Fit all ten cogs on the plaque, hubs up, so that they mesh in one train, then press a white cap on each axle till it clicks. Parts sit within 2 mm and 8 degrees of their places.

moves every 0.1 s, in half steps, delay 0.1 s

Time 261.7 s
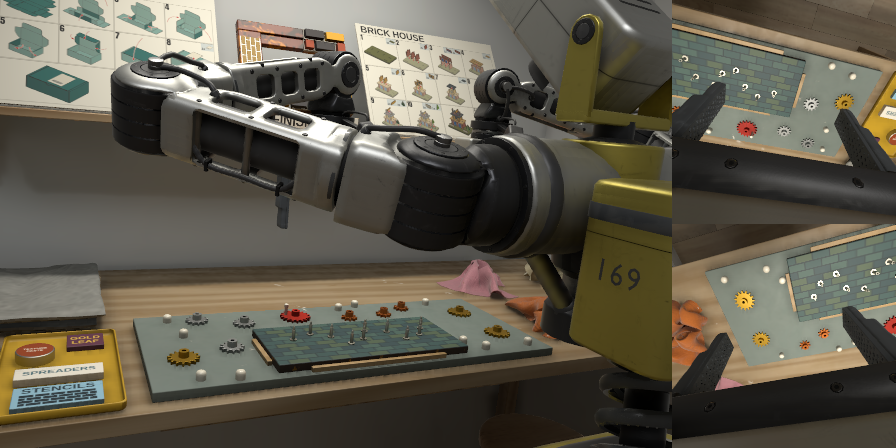C511 R565536502500600500408500460110e635499508 L497540462500600500408500460110e451501409

hold
B505500502
B518500508
B530500514
B532500515
B523500510
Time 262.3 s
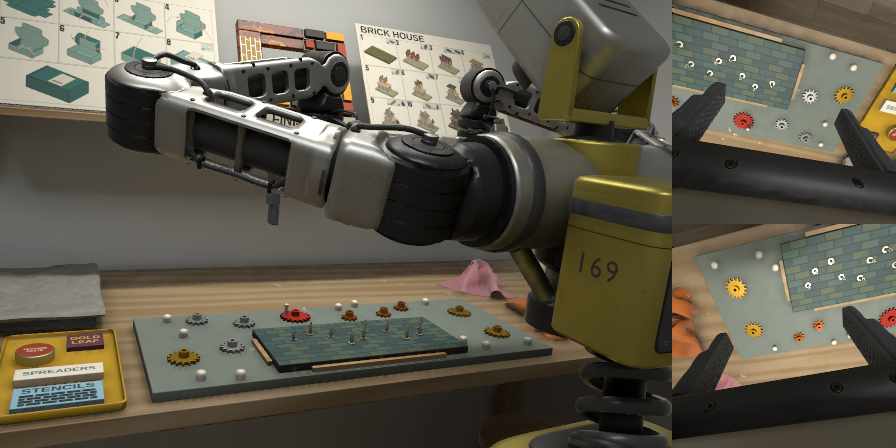C511 R559536510500600500409500457110e630499515 L492540468500600500410500457110e448501412

hold
hold
hold
hold
hold
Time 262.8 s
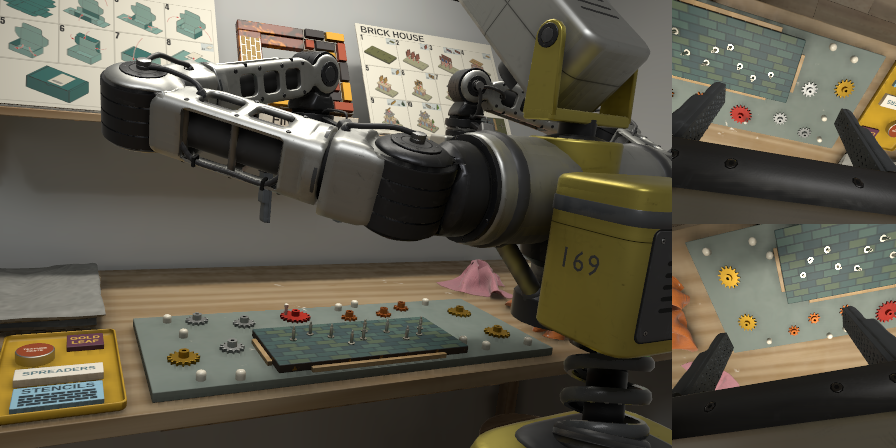C511 R556536513500600500410500456110e626499522 L489540470500600500410500456110e446501415

hold
L500500500
L491512507
L469540521501500496500e497512490
L437578533500502494500e491528478
L408608531501504498500e489538471
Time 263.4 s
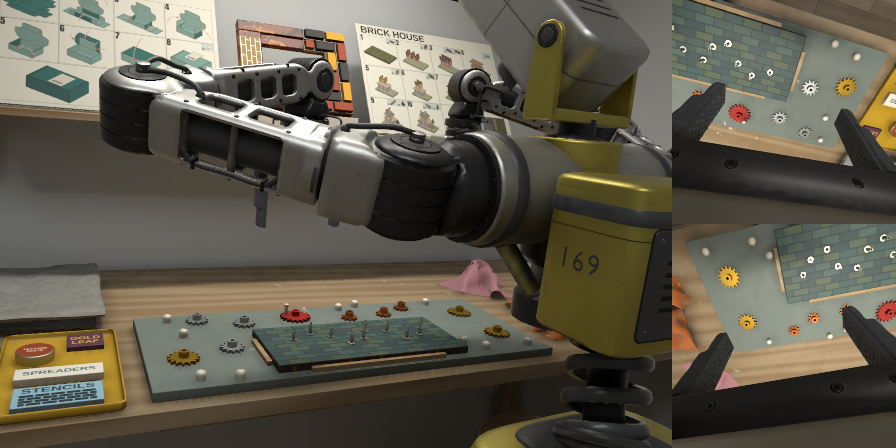C511 R556536513500600500410500456110e626499522 L487543473501600500410501456110e445502414

L398618517501506503500e491532465
L414596503501506504500e494526470
L450554497501504504500e497514484
L484518498
hold
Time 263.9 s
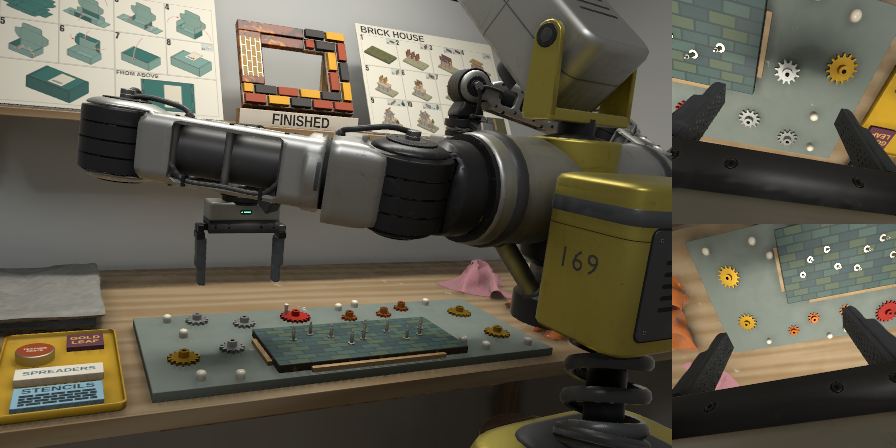C511 R556536513500600500410500456110e626499522 L465568476501600500408501460110e443510408

hold
hold
R491510501500500500460 L500508500500496500460
R480520503500500500460 L500520500500492500460
R469532508498502499460 L500532500500490500460
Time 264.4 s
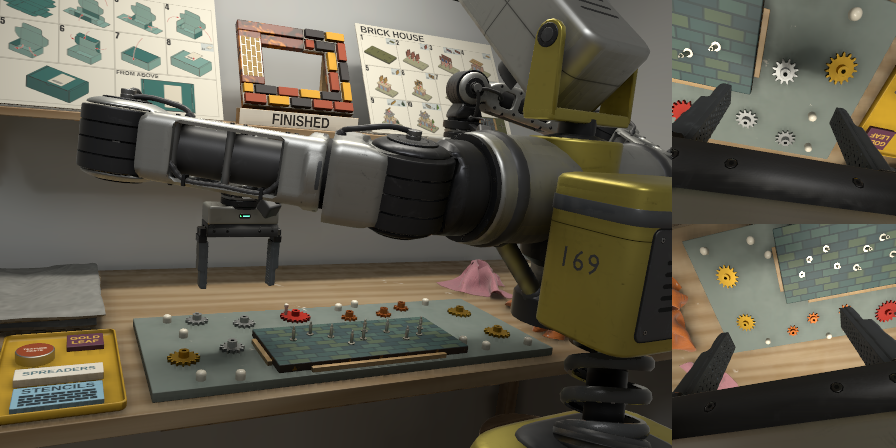C511 R555538513500600500410500456090e625499522 L465570476500600500409500458084e443510408

R462540510500502500463 L500540500500490500468
R458544511 L500544500500490500500
R456544510 L500544500500490500500
R455546512500500500500 L500542500500490500500
R457546512 L500540500500490500500
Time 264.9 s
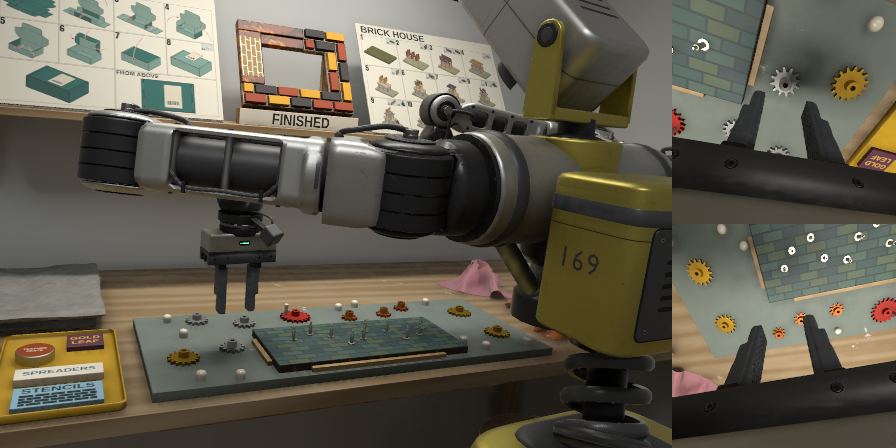C511 R544549516500600500410500457038e616504523 L465581476500600500413500450038e443514408

R458544511500502500500 L500530500500490500500
R456544510 L500520500500492500500
R456544510 L500510500500496500500
R458546511 L500504500500498500500
R457548512
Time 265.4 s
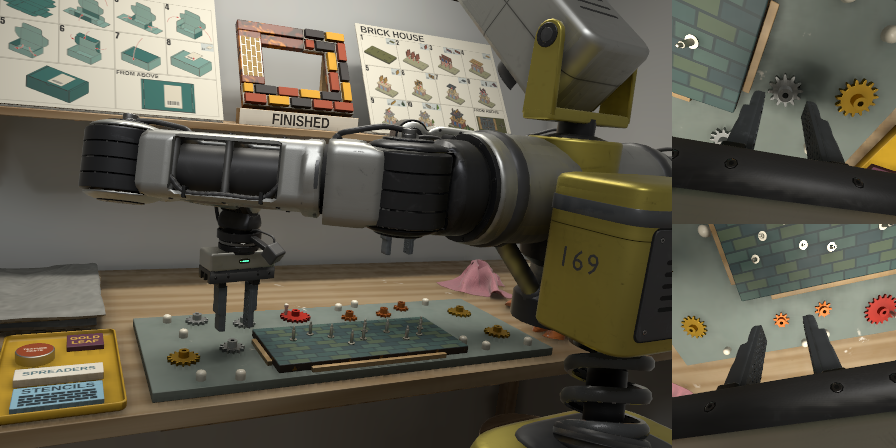C511 R532561519500600500409500458038e605510523 L465587476500600500417500444038e443516409

R456556510500502500500
R456574510
R458588511
R460572511
R462544510502502501500
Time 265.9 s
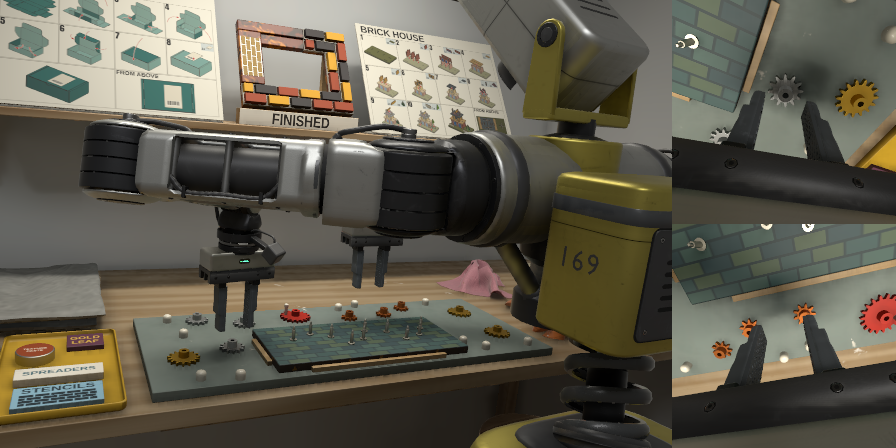C511 R520580522501600499409501459038e593519520 L465587476500600500417500444038e443516409

R470530506
R481528506
R490518503
hold
hold
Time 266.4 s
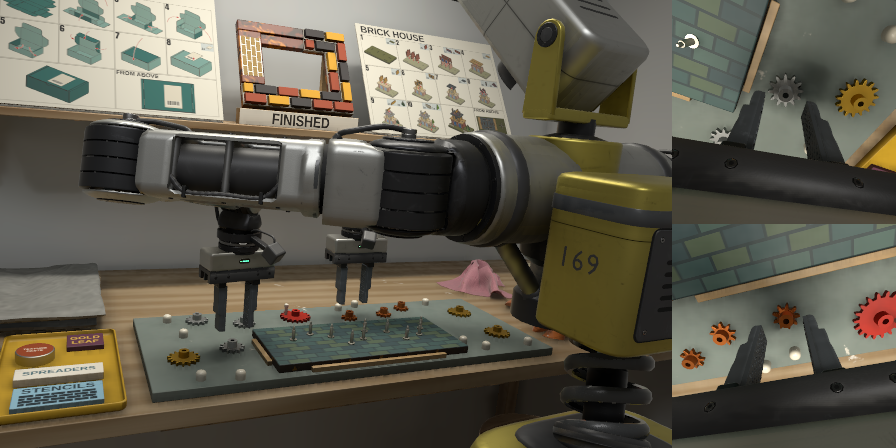C511 R514587523501600500409500460038e585524516 L465587476500600500417500444038e443516409

hold
R499514502499500502486
R499530502
R500532500
R498524499
R498512499
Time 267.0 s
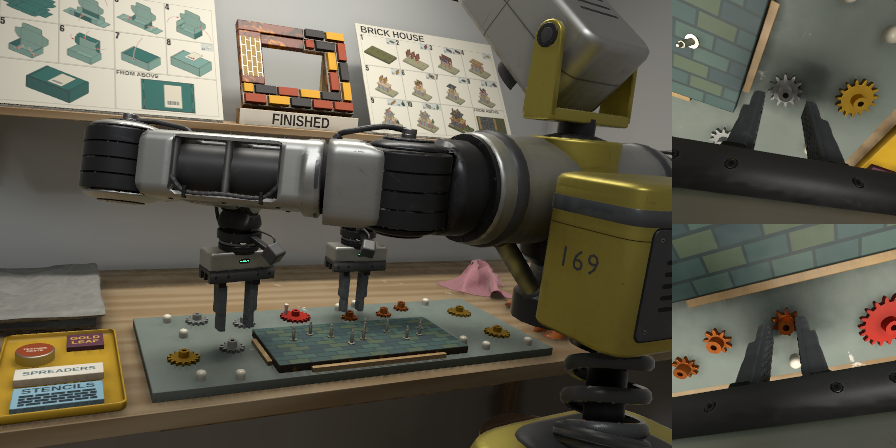C511 R514592524500600500408500460024e585526516 L465587476500600500417500444038e443516409

hold
hold
R502500501500500500476
hold
R500500500
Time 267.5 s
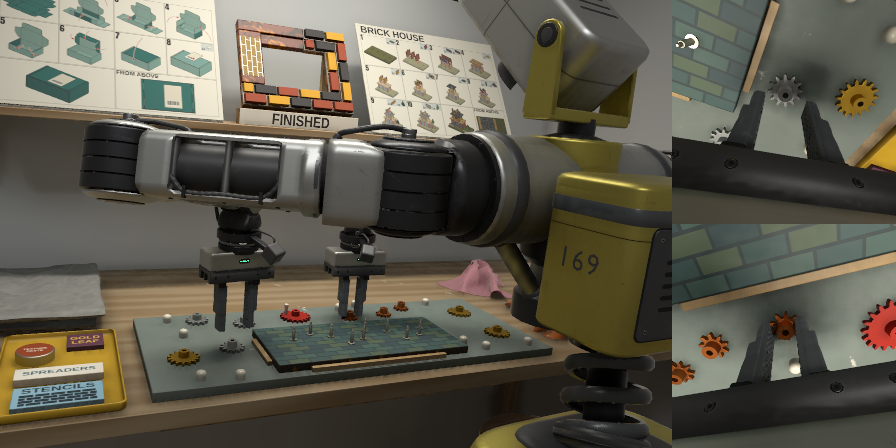C511 R514593524500600500409499460015e585527516 L465587476500600500417500444038e443516409

hold
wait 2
R500482500
R499462496
R504448476500502500500
R509444452501504498500
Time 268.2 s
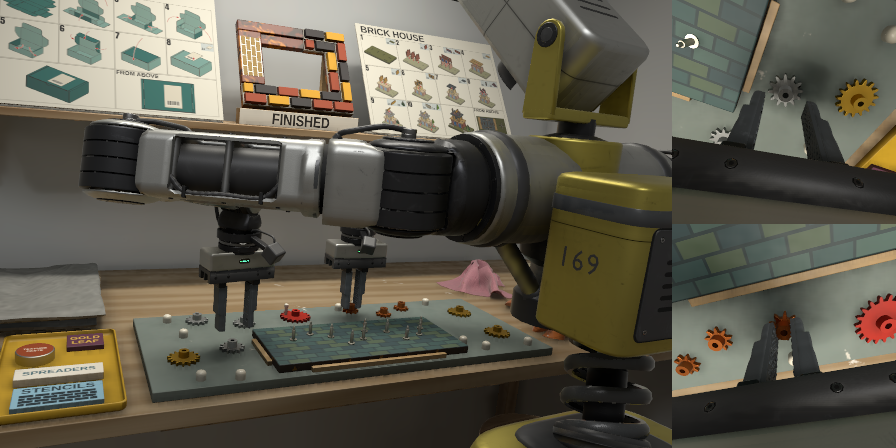C511 R514588523500600500408499460015e585525516 L465587476500600500417500444038e443516409

R510452423501506498500
R513466403500506500500
R515482397500506500500
R515494404498506499500
R512504426498504499500
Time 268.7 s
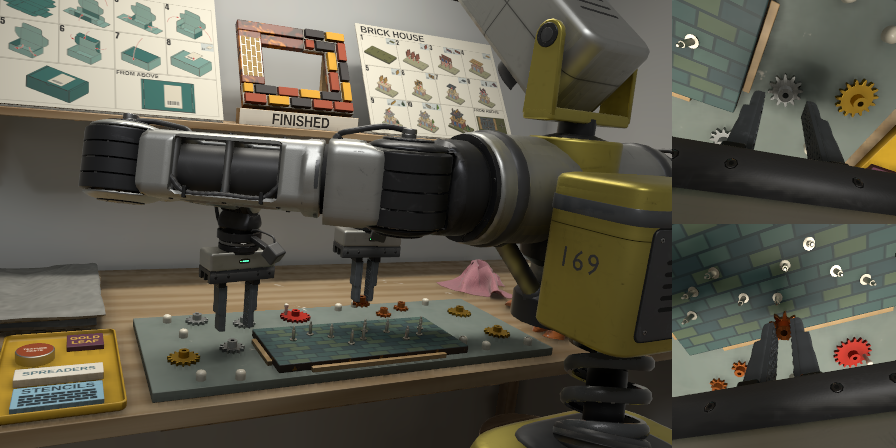C511 R518579499500600501406500465015e588519518 L465587476500600500417500444038e443516409

R507512450498504499500
R503518473
R501520492
R500512500
hold
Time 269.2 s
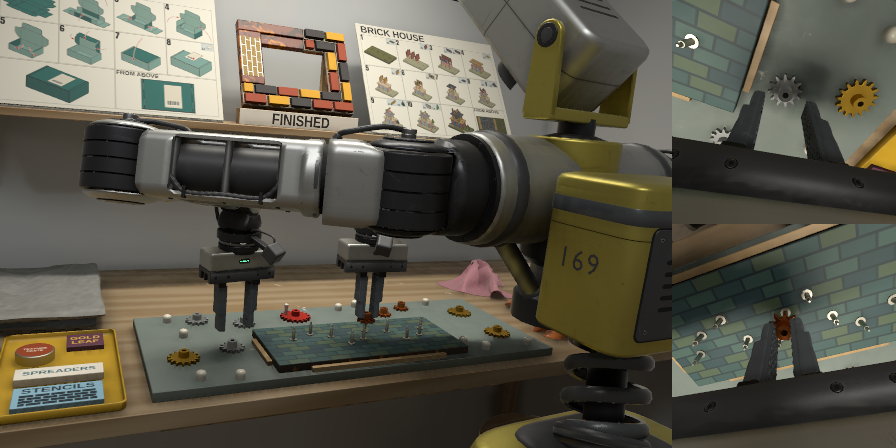C511 R519582490500600500406500467015e586522517 L465587476500600500417500444038e443516409

R500500500
hold
R500502500
R498506499
R497510497
R499516497
R500518500
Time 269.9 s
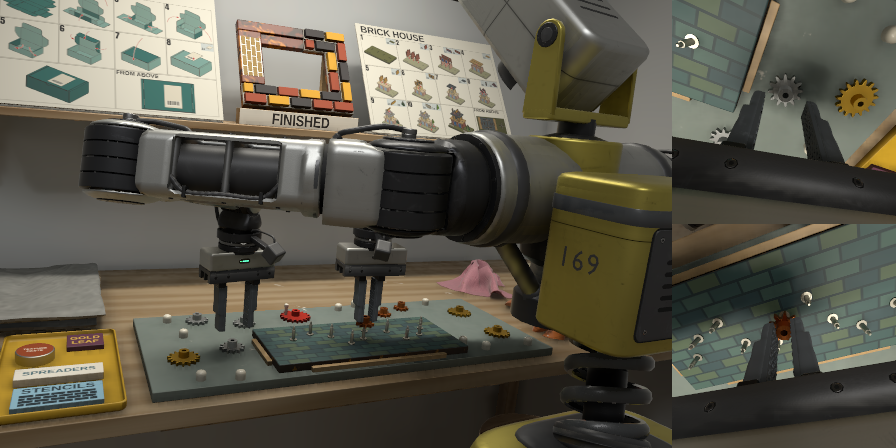C511 R519584490500600500406500467015e586522516 L465587476500600500417500444038e443516409

R500512500
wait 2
R500500500
R500502500 L500502500500500500486
R500508500 L499516497
R500514500 L499532497
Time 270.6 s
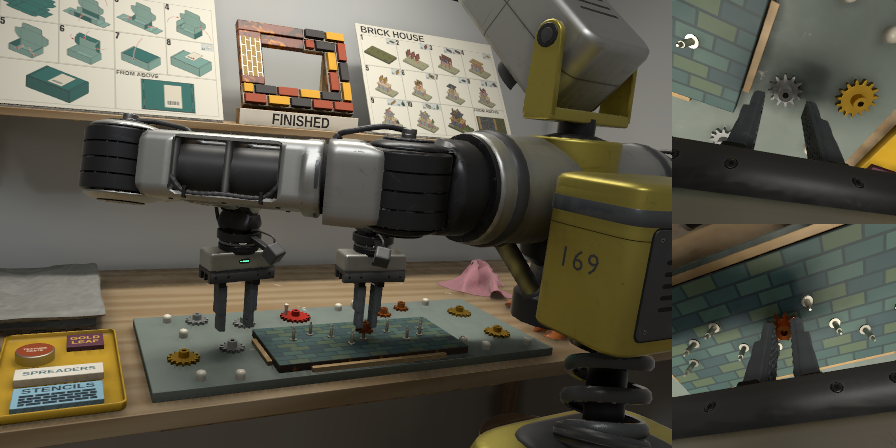C511 R519586490500600500406500467015e585524516 L465587476500600500417500444038e443516409

R500516500 L501534498
R500512500 L500526500
L500512500
L500504500
hold
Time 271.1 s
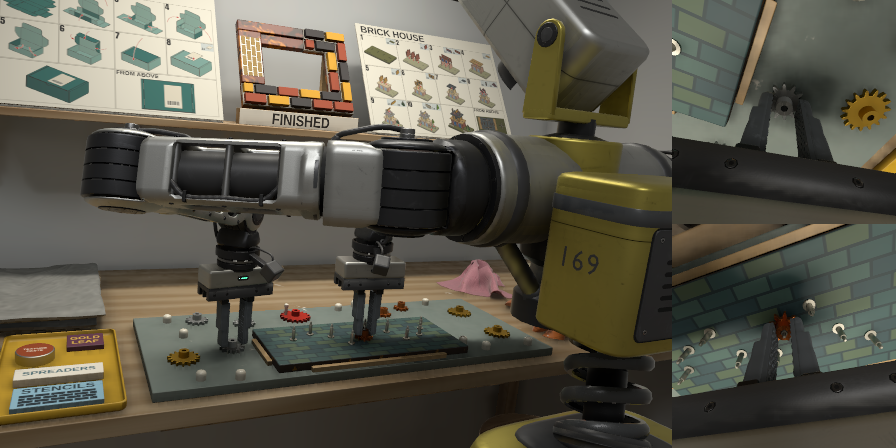C511 R519589490500600500406500467015e585525516 L465594476500600500417500444024e443519410

R500500500500500500510 L500500500500500500476
hold
hold
hold
hold
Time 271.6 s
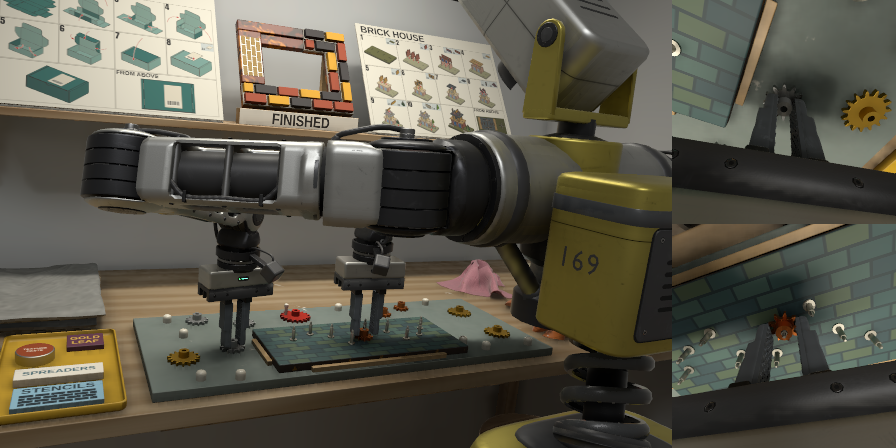C511 R519589490500600500406500467025e585525516 L465594476500600500417500444014e443519410

hold
R500474500 L500480500
R504448501500500500513 L502460501e499482497
R520448509500498500500 L516448502500496500500e497476501
R540464519500496500500 L535446504500494500500
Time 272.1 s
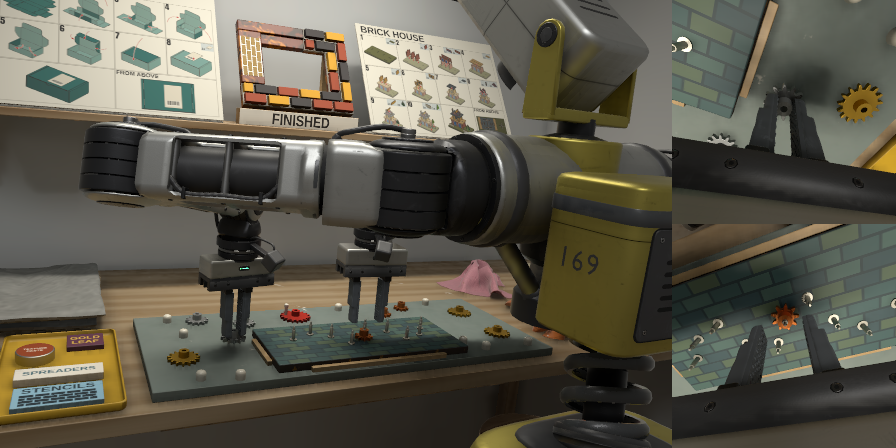C511 R520582490500600500406500467038e586523517 L465588476500600500417500444014e443517410

R562482528500496500500 L554454509500492500500
R579494534500496500500 L568464511500490500500
R588500538500496500500 L576480512500490500500
R592502539500496500500 L578494513500492500500
R592502539501496498500e597488509 L578502513498492499500
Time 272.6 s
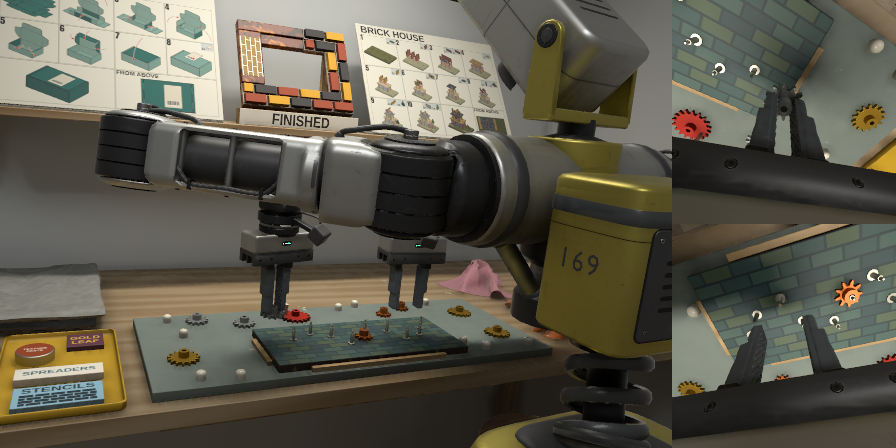C511 R539579499499600500407499463038e604519523 L482579479500600500423500437014e444513416

R592500539501494498500 L578500513500490500500e518494557
R592498541 L579500511500490500500e522494559
R592500539498496499500 L579500511500490500500e525498560
R592504539498494499500 L574500512501490498500e527500556
R590510538 L568500511501490498500
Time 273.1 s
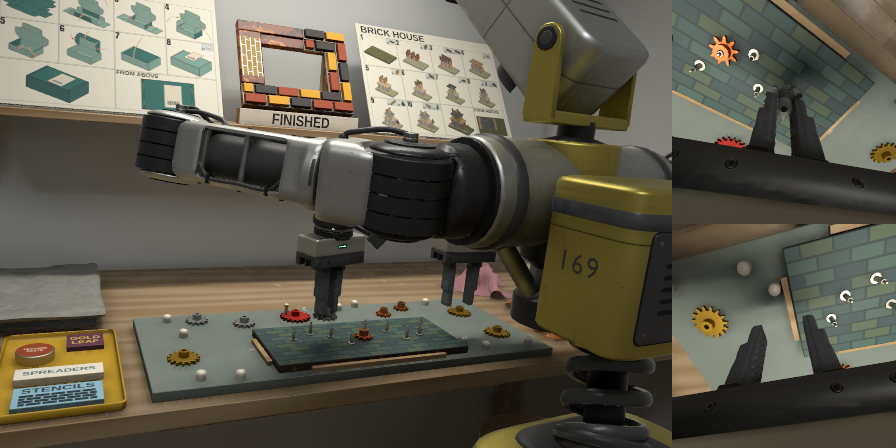C511 R564579510499600500409499459038e633518522 L504579482499600500429499430014e450513433

R587520537501496498500 L552506508500492500500
R579530534501494498500 L534512506500494500500
R560530528 L516516503
R543528517501498498500 L504518501
R520516509500498500500 L500512500
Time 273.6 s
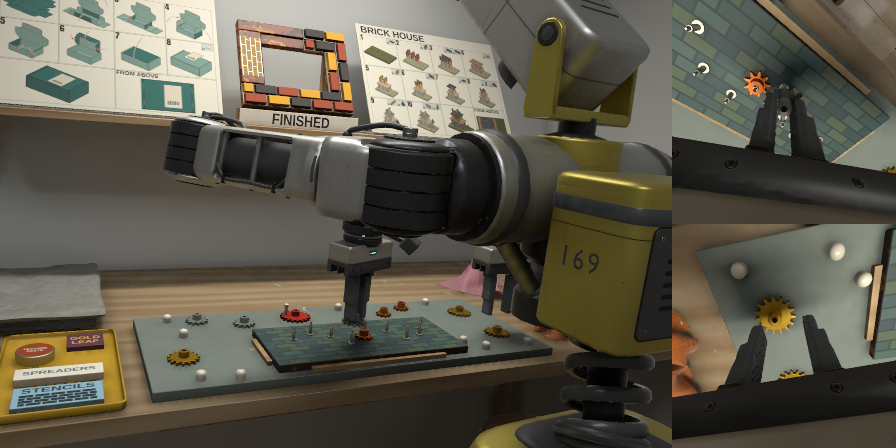C511 R586586519500600500411500455038e656519512 L514582484500600500433500426014e456515443

R505506504
hold
hold
L498506499500494500500
L498510499500488500500
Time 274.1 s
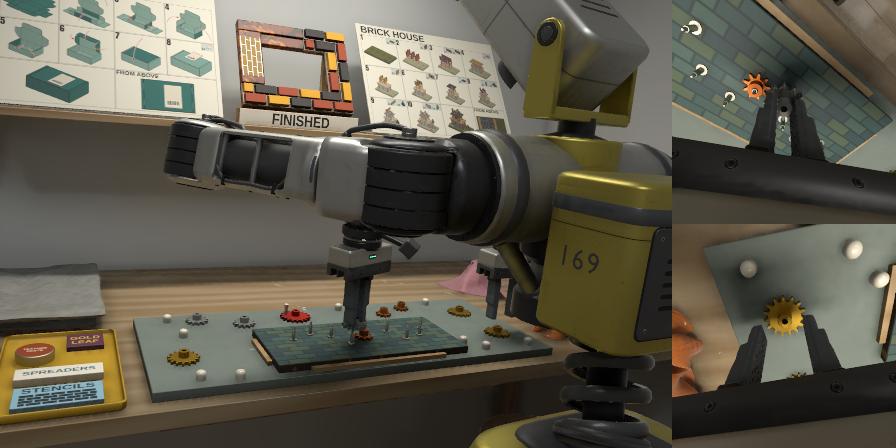C511 R586587519500600500411500454038e657519512 L514583484500600500433500426014e456515443

L498516499
L500518500
L500514500
hold
R500500500
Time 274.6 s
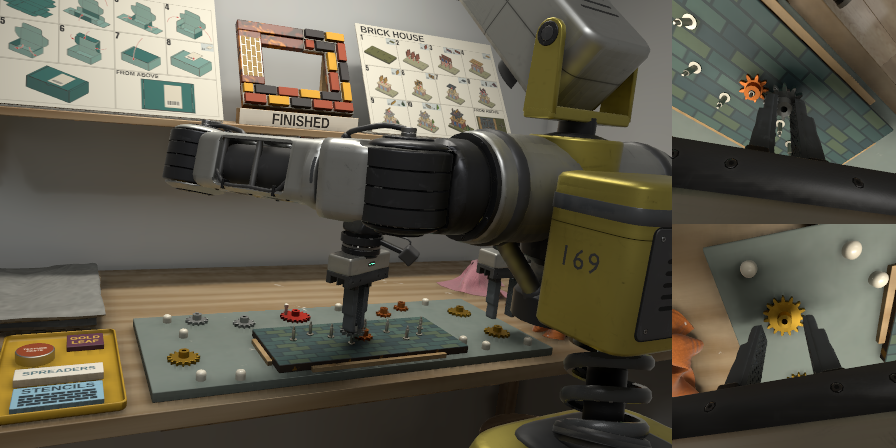C511 R586587519500600500411500454038e657519512 L514586484500600500437500423014e456517443

hold
L502506501
L502504501
L501502503
L503502503
hold
L502502501
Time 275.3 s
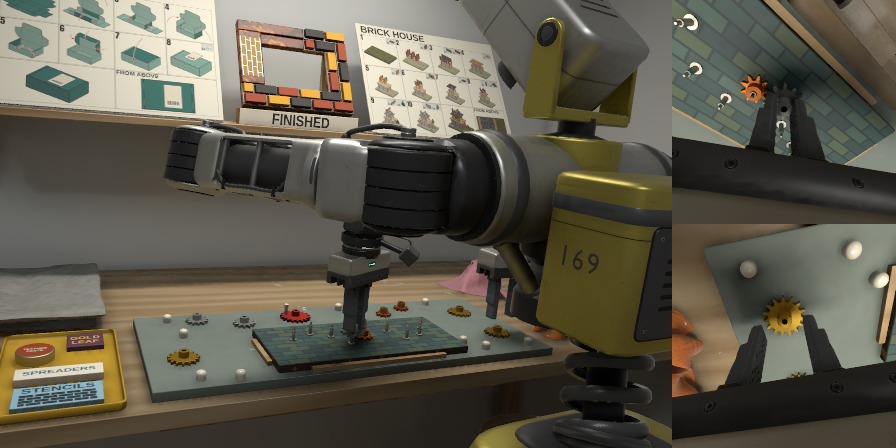C511 R586587519500600500411500454038e657519512 L514586484500600500437500423014e456517443

L502504501
hold
hold
hold
R499518502500500500487 L500508500
R499534502 L500516500
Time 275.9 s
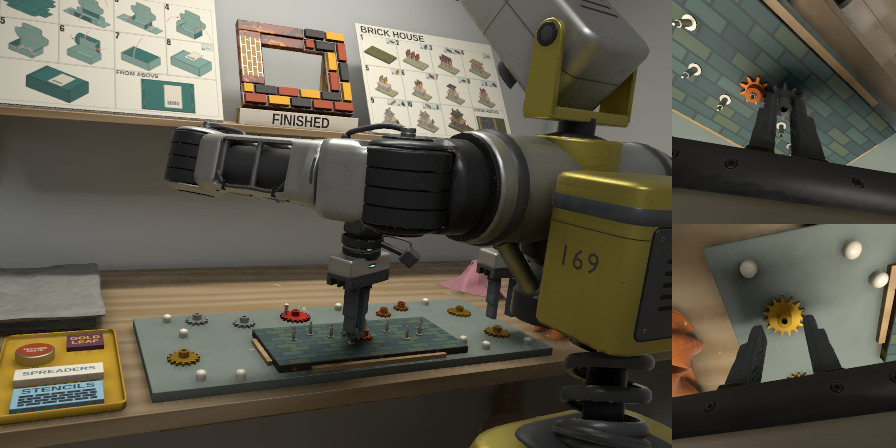C511 R586587519500600500411500454038e657519512 L514587484499600500437500423014e456517443

R499536502 L500516500
R500526500 L500510500
R500512500
R500504500 L500502500
hold
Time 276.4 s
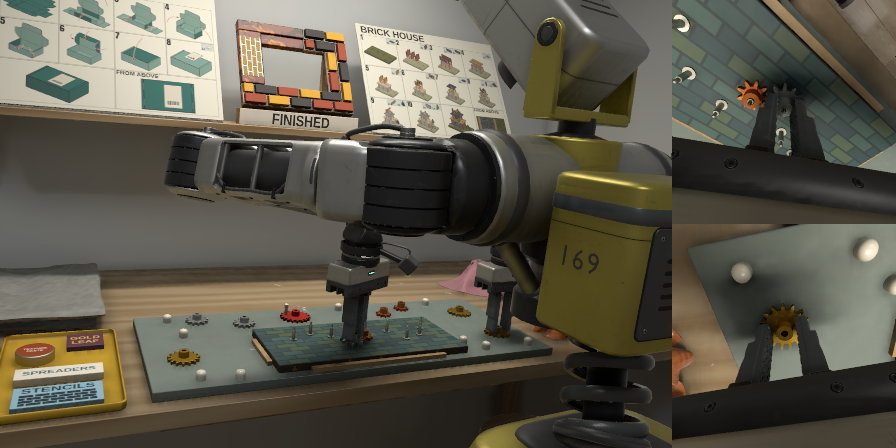C511 R586594520500600500411500454025e656522512 L514590484500600500436500423014e456519443

R500500500500500500476 L500500500500498500510
L500500500
hold
hold
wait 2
R500480500 L500474500
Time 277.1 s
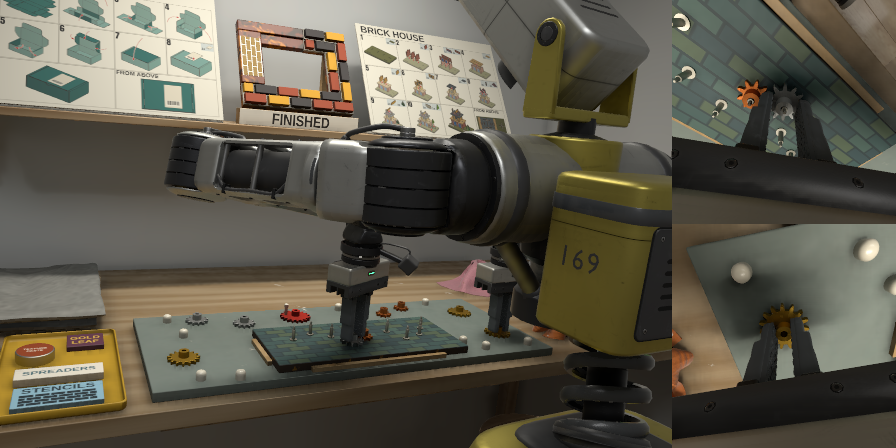C511 R586594520500600500411500454015e656522512 L514590484500600500437500422024e456519443

R496460499 L496448499500502500514e495468496
R477448494500502500500 L480446495500508500500
R454446486 L462462488500514500500
R427452478501504498500e434482536 L439480480500516500500
R408464472500506500500e411484541 L422494474500518500500
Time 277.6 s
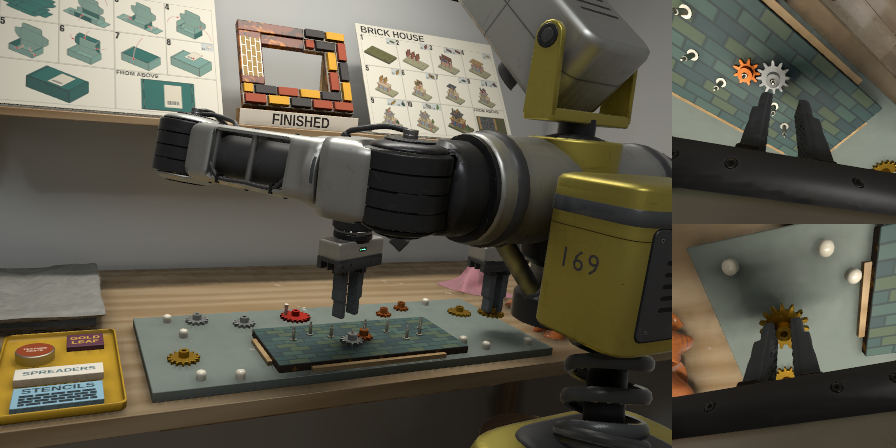C511 R579583517500600500410500455015e653519515 L508579482500600500432500427024e453513439

R396482469500504500500e397494538 L413500471500520500500
R394494469500504500500e386500529 L411500470500520500500
R393500466500504500500 L413500471500520500500
R393500466499504502500 L413502471498520499500
R395500467499506502500 L412500473499520502500
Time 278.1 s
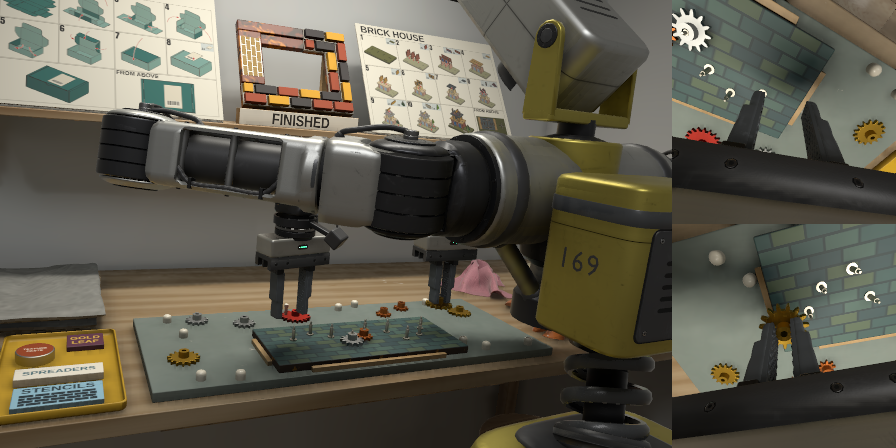C511 R551579509501600500409501459014e624517524 L484579474500600500419500441038e445513417

R397500468 L410500472499520502500
R401500469502504501500 L411504470500520500500
R408500474502504501500 L413510471500520500500e500500441
R429506479501504503500 L416518472499520502500e501502456
R452512485499504502500 L423526477499518502500e502504465
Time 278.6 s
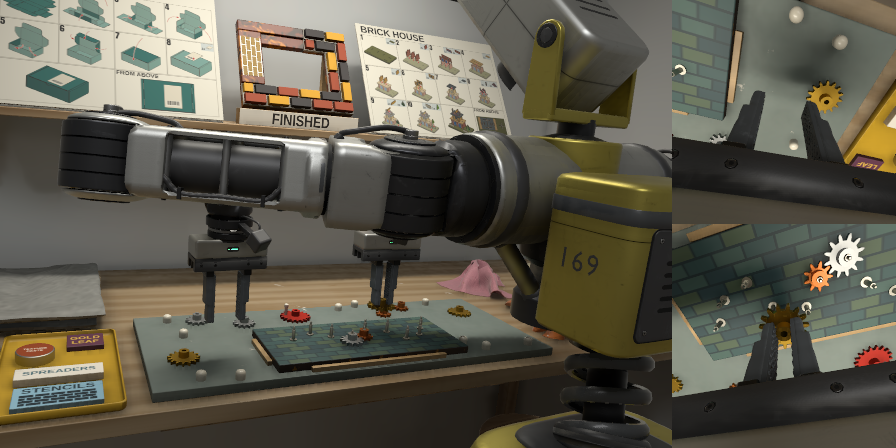C511 R524579500501600500407501464014e595519520 L460580466500600500410500457038e443514398

R477518494 L441530481500518500500
R494520500 L460528486500516500500
L481518493
R502504501
hold
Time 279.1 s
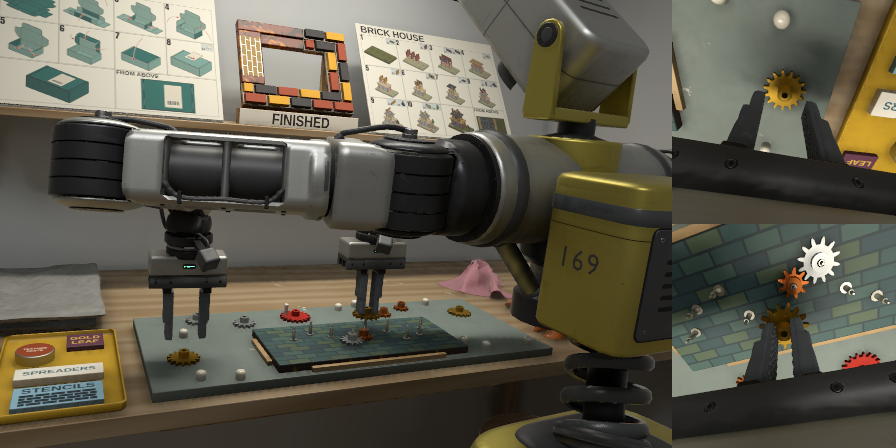C511 R520583499500600500406500465014e589521518 L448587462500600500405500468038e443516392

hold
hold
R500498500
L500500500
R500498500
R500498500
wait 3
R500500500500510500500
R498502499500520500500
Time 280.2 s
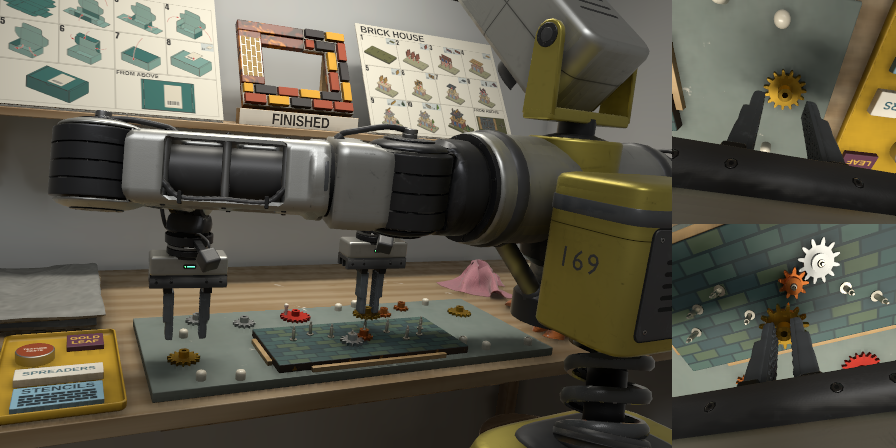C511 R520583499500600500406500465014e589521518 L449587463500600500405500468038e443516393

R498504499500522500500
R500508500500520500500
R500514500500512500500
R500518500
R501514498
